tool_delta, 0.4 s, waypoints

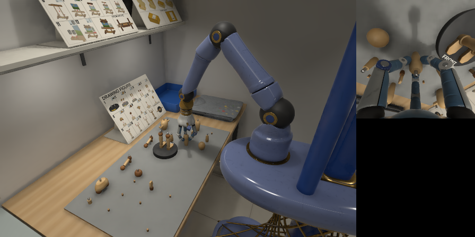R 27 655 925, -1 100 0, -92 -1 40, 23, tips 0 -19 146, 16 10 146, -18 10 146. Base. Camera 1514, -1 50 87, 100 3 0

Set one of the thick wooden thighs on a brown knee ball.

R500500484500500500485t500507497i491494495m509495496 B500500500
